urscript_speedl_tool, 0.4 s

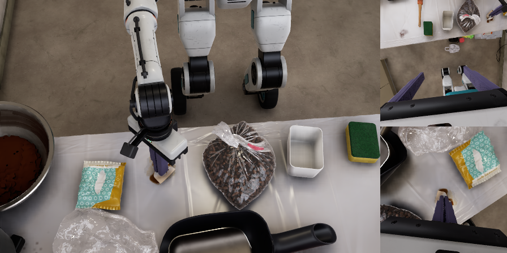R -65 942 456, 0 100 -5, -73 3 68, 3. L 312 588 754, 0 100 0, -100 0 -8, 128. Camera 958, 0 86 52, 100 0 0

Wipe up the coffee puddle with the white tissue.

speedl(in_tool([-0.024, 0.017, 0.001, -0.07, -0.07, 0.00]), a=5) # right
rq_move(244) # right
speedl(in_tool([0.000, 0.000, 0.000, 0.00, 0.00, 0.00]), a=5) # left
rq_move(0) # left
